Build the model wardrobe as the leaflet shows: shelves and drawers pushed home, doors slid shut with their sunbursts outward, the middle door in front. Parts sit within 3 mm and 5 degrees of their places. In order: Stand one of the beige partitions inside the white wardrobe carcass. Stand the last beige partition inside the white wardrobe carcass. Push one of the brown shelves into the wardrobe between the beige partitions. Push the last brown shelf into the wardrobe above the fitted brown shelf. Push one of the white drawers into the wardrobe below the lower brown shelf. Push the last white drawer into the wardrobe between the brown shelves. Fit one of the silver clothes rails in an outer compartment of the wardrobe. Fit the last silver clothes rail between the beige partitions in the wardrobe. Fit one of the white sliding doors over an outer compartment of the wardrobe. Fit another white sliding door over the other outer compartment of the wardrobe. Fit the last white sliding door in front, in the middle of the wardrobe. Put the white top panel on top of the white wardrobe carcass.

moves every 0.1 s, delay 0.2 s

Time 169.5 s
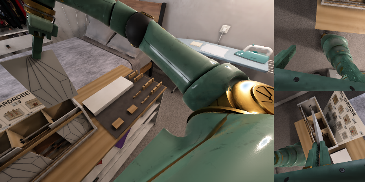C546 R414545333457584466438499578006e504527337 L400591220501600500574500567110e387540149 E457546

B473517543
B469519550
B470518549
B475515540
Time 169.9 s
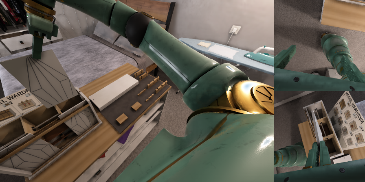C546 R414546333457584466438500578006e504526336 L400591220501600499574500567110e387540149 E457546

B484511526
hold
hold
hold
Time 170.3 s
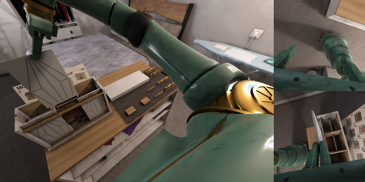C546 R414545333457584467438499578006e503527338 L399591220501600500574500567110e387540150 E457546

hold
hold
hold
hold
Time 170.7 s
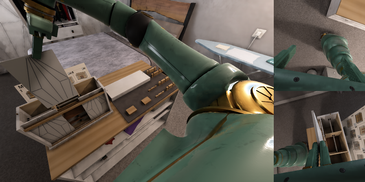C546 R414546333457584466438500578006e504526336 L400591220501600499574500567110e387540149 E457546

hold
hold
hold
R501508500
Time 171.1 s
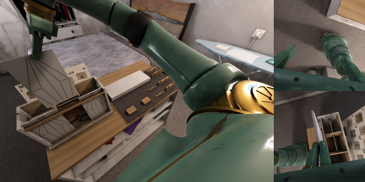C546 R414546333457584466438499578006e504526337 L400591220501600499574500567110e387540149 E457546

R500518501
R501523502
R501522501
R501518500
